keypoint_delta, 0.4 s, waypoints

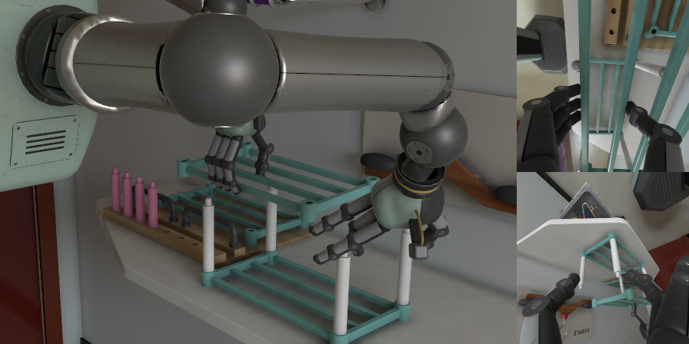R 188 375 973, -7 81 58, -99 0 -11, 69, tips 0 -44 145, 23 102 129, 0 43 147, -23 102 129. L -20 378 1315, 5 100 4, 73 -6 68, 61, tips 0 41 145, 23 -38 146, 0 -38 146, -23 -38 146. Base. Camera 593, 0 27 96, 100 -2 0

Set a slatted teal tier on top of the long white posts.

R500500500504500499495499499t500500500i500500500m500500500r500499501 L548496431481505481503497501t500472493i500517497m500517497r500517497 B500500500
